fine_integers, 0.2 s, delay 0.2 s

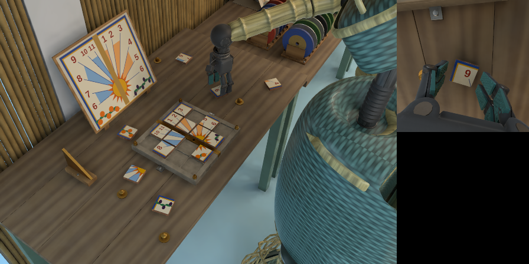R 681 -238 45, -1 0 -100, 98 -19 -1, 71. Base. Camera -109 682 1095, 47 -48 -74, -71 -71 0
68091,-23752,4479,-24190,-19927,53,7105,0,0,0

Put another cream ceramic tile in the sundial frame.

68328,-23901,3888,-24425,-19765,37,7105,2,0,3
